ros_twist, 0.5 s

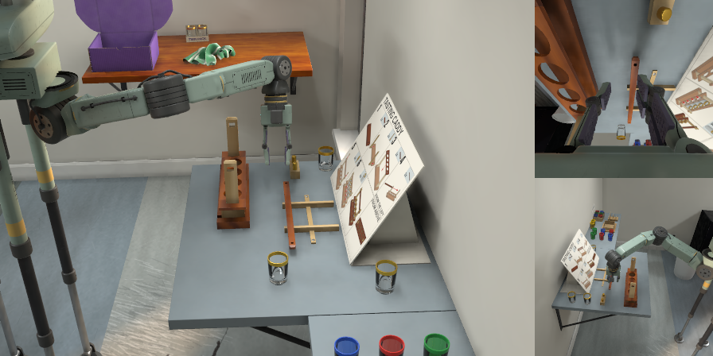R 797 14 107, -1 -34 -94, 100 -1 0, 41. Base. Camera 746 -1567 942, 1 87 -49, 100 -3 -2

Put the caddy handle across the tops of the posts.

twist: {linear: {x: 0.039, y: -0.002, z: -0.057}, angular: {x: 0.00, y: 0.00, z: 0.00}}
gripper: {position: 0.041}
cmd_vel: {linear: {x: 0.000, y: 0.001}, angular: {z: 0.000}}
